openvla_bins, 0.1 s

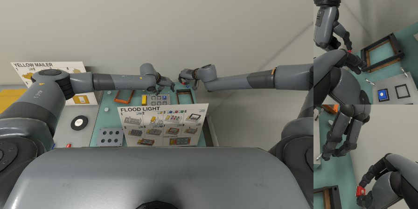R 188 -159 735, 10 28 96, -74 -63 25, 6, tips 16 30 124, 25 60 125, 6 45 66, -13 42 59. L 57 -88 704, 0 47 88, -94 30 -16, 96, tips 17 12 122, 29 -105 124, 6 -100 126, -13 -40 67. Base. Head 0 62. Camera 689, 0 -47 -88

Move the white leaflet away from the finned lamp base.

128 128 128 128 128 128 0 128 128 128 128 128 128 128 128 128 128 128 128 128 128 128 128 128 128 255 128 127 128 128 129 128 128 131 128 128 128 128 128 128 128 128 128
